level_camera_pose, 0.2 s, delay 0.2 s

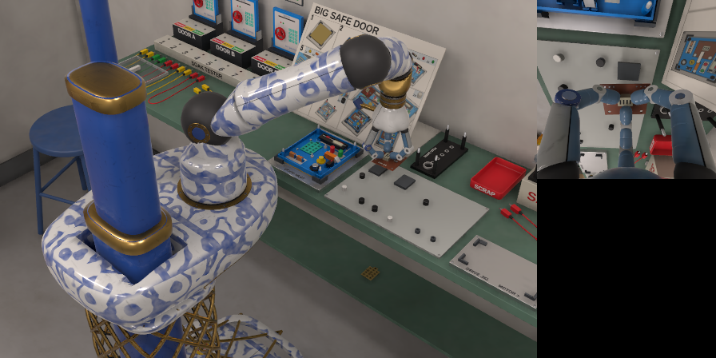R 271 1002 1384, 1 100 0, 93 -1 37, 17, tips 0 -19 133, 14 7 133, -14 7 133. Base. Camera 1061, -1 61 79, 100 2 0
R568751596501600500593499537017t500500500i500500500m500500500 B500500500

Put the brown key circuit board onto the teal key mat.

R546750608501600500594500534003t500508495i487494491m513495491
